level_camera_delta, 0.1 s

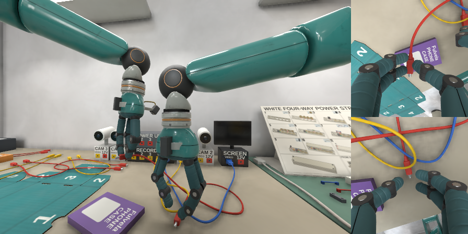R 2 168 230, 0 100 -3, 87 -2 -49, 18, tips 0 -18 146, 12 17 147, -12 17 147. L -123 89 299, -9 100 -4, 64 2 -77, 6, tips 0 13 145, 12 -10 147, -12 -10 146. Base. Head 7 0. Camera 1063, 0 0 100, 100 0 0

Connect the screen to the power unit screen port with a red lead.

R500520499500498500501t500500500i500500500m500499500 L500500500500500500494t500480490i500518492m500515493 B500500500
